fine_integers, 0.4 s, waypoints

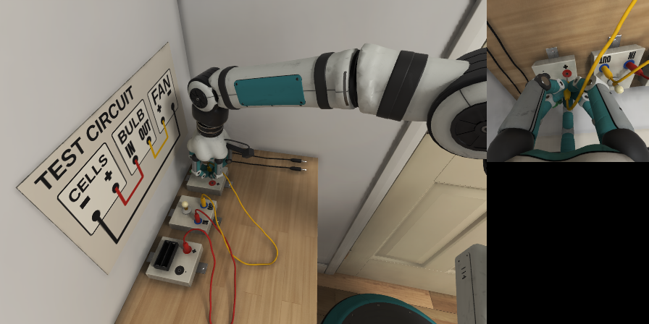R 764 -36 940, 12 2 -99, 73 67 11, 8, tips 0 -13 144, 11 -3 143, 5 9 143, -7 10 142, -12 -4 143. Camera 464 326 1452, 33 -61 -72, -88 -47 -1
76430,-3571,93994,12281,27756,1047,753,0,-1312,14444,1087,-277,14309,545,899,14335,-675,951,14233,-1219,-385,14342

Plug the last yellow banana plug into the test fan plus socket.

75939,-3684,92831,11922,26908,2103,0,0,-612,14044,87,-27,13759,-6,49,13785,-225,301,13783,-219,-85,13792
